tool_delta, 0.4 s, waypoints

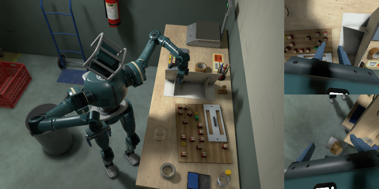R -270 1214 703, 0 100 0, 85 0 53, 110. L 243 1279 1216, -1 100 1, 32 0 95, 39. Base. Camera 1560, -2 76 65, 100 3 0

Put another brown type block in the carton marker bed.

R500500500 L414379536501499549500 B500500500
